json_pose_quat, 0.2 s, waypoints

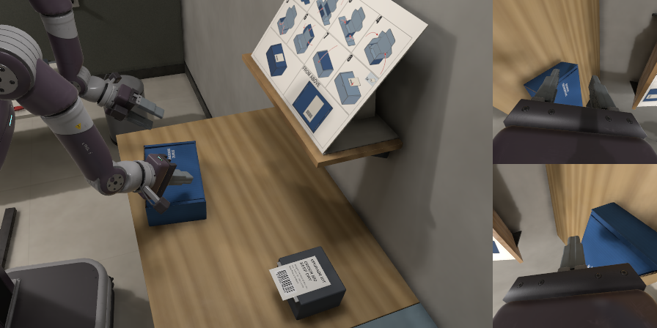R 553 -101 146, 71 42 -56, -48 -29 -83, 0. L 484 144 147, 81 -7 -58, 54 -31 79, 58. Base. Camera 533 -781 846, 18 70 -69, 98 -20 5
{"right": {"position": [0.553, -0.101, 0.146], "rotation": [0.404, -0.769, 0.436, -0.233], "gripper": 0.000}, "left": {"position": [0.484, 0.144, 0.147], "rotation": [0.294, 0.729, 0.509, 0.351], "gripper": 0.058}, "base": [0.000, 0.000, 0.000]}

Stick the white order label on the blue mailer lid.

{"right": {"position": [0.554, -0.100, 0.146]}, "left": {"position": [0.485, 0.146, 0.146]}, "base": [0.000, -0.004, 0.002]}
